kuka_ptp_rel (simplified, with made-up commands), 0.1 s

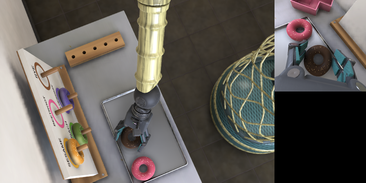R joints 108 12 35 98 45 14 -99, 809 58 43, 40 41 -82, 71 -71 -1, 82. Torso joints 772. Camera 843 234 1428, -8 -24 -97, -95 32 0

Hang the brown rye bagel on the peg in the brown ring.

PTP_REL {A1 1.49, A2 0.10, A3 -0.25, A4 1.13, A5 -1.04, A6 0.55, A7 -0.41}
GRIP(80.9)
